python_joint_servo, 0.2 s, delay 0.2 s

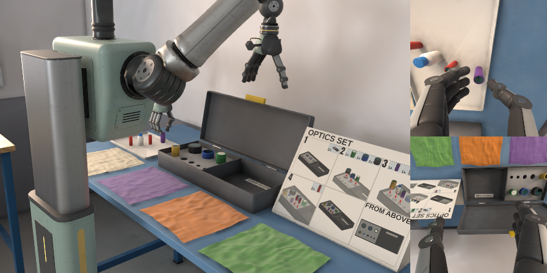R joints -32 146 52 100 -84 44 52, 502 -247 409, 0 0 -100, 0 100 0, 126, tips 0 -75 145, 23 74 147, 0 74 147, -23 74 147. L joints 101 46 -125 73 -66 15 -65, 594 419 72, -1 0 -100, 100 -5 -1, 32, tips 0 25 145, 23 -24 147, 0 -24 146, -23 -25 146. Torso joints 788. Base. Camera -597 -1107 647, 66 69 -30, 73 -69 2
right.servo_j([-0.561, 2.554, 0.907, 1.737, -1.461, 0.776, 0.910])
right.gripper.move(0.126)
right.move_thumb(0.000, -0.075, 0.145)
right.move_index(0.023, 0.074, 0.147)
right.move_middle(0.000, 0.074, 0.147)
right.move_ring(-0.023, 0.074, 0.147)
left.servo_j([1.765, 0.805, -2.183, 1.278, -1.154, 0.263, -1.136])
left.gripper.move(0.032)
left.move_thumb(0.000, 0.025, 0.145)
left.move_index(0.023, -0.024, 0.147)
left.move_middle(0.000, -0.024, 0.146)
left.move_ring(-0.023, -0.025, 0.146)
torso.move(0.788)
base.move(0.000, 0.000, 0.000)

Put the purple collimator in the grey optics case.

right.servo_j([-0.560, 2.553, 0.907, 1.738, -1.462, 0.776, 0.910])
left.servo_j([1.721, 0.804, -2.169, 1.263, -1.131, 0.244, -1.139])
left.gripper.move(0.031)
left.move_thumb(0.000, 0.025, 0.146)
left.move_ring(-0.023, -0.024, 0.146)
